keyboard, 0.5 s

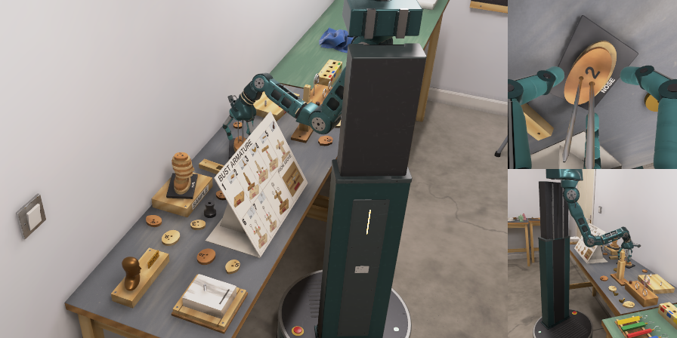R -37 1347 2079, -1 100 0, 100 1 2, 74, tips 0 -46 152, 39 23 152, -39 23 153. Base. Camera 1409, 0 58 81, 100 0 0

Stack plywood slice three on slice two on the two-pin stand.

> a6 r106 s3 i1 q1 j2 x13 thumb 0 8 0 index -7 -4 0 middle 7 -4 0
